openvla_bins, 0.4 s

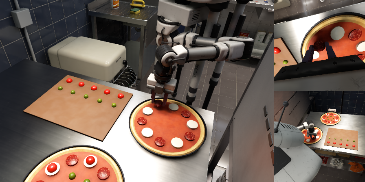R 95 46 849, -5 78 62, 94 25 -24, 38. Base. Camera 614, 4 -78 -63

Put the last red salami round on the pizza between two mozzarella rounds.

130 130 131 128 128 128 89 128 128 128
